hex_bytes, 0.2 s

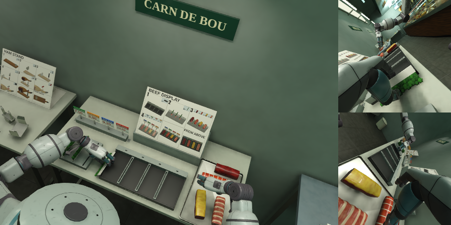R 372 1350 701, 19 86 47, -93 -1 38, 119, tips 21 -14 152, 30 130 154, 6 130 155. L -218 1460 869, 30 95 1, -90 28 34, 28, tips 22 -36 151, 30 -83 153, 6 -86 153. Base. Camera 1492, 8 75 66, 99 -11 0

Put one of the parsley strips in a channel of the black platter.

8008008008008008000008008008008008008008008008008027E78048588007F5D238007EF80280080E7FF800810804800800800
